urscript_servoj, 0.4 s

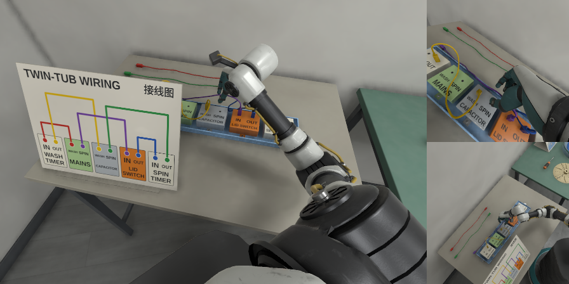R joints 17 42 116 32 -86 53, 511 -386 103, 16 26 -95, 86 -51 0, 16, tips 15 25 125, 15 69 125, 6 44 74, -10 40 66, -22 40 60. Torso joints 315. Base. Camera 83 -48 557, 48 -36 -80, -56 -83 3
servoj([0.3027, 0.7413, 2.0249, 0.5564, -1.4928, 0.9180])
rq_move(212)
set_thumb([0.015, 0.025, 0.125])
set_index([0.015, 0.069, 0.125])
set_middle([0.006, 0.044, 0.074])
set_ring([-0.010, 0.040, 0.066])
set_little([-0.022, 0.040, 0.060])
set_torso([0.315])
set_base([0.000, 0.000, 0.0000])

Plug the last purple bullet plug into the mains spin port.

servoj([0.3036, 0.7317, 2.0188, 0.5477, -1.4905, 0.9107])
set_middle([0.006, 0.043, 0.074])
set_ring([-0.010, 0.041, 0.066])
set_base([0.000, 0.000, -0.0002])
